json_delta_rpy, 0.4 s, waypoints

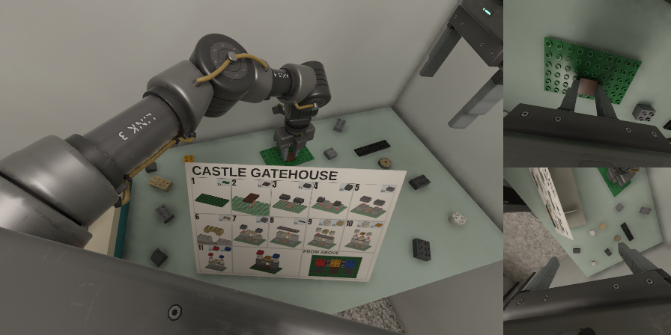R 470 -200 405, 0 0 -100, 99 15 0, 110. L 604 1 27, 0 0 -100, 58 -82 0, 30. Base. Camera 120 16 625, 56 13 -82, 23 -97 0

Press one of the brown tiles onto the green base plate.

{"right": {"position": {"x": 0.1, "y": -0.3, "z": 0.4}, "rotation": {"roll": 0.0, "pitch": 0.0, "yaw": 0.5}}, "left": {"position": {"x": 0.0, "y": 0.0, "z": -8.0}, "grip": 0.00}, "base": {"forward": 0.1, "left": 0.0, "turn_left": 0.0}}
